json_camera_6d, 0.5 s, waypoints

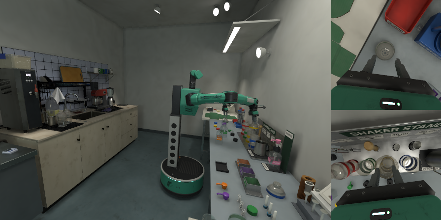R 892 122 1468, 17 97 16, -19 19 -96, 35. L 925 82 2254, 17 96 22, 11 21 -97, 56. Base. Camera 605, 4 -98 -20
{"right": {"position": [0.892, 0.122, 1.468], "rotation": [0.967, -0.135, -0.218, -0.191, 0.189, -0.963], "gripper": 0.035}, "left": {"position": [0.925, 0.082, 2.254], "rotation": [0.980, -0.186, 0.066, 0.105, 0.209, -0.972], "gripper": 0.056}, "base": [0.000, 0.000, 0.000]}

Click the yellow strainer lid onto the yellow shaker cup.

{"right": {"position": [0.892, 0.122, 1.469], "rotation": [0.966, -0.135, -0.218, -0.191, 0.189, -0.963], "gripper": 0.022}, "left": {"position": [0.926, 0.082, 2.254], "rotation": [0.982, -0.184, 0.051, 0.089, 0.208, -0.974], "gripper": 0.056}, "base": [0.000, 0.000, 0.000]}
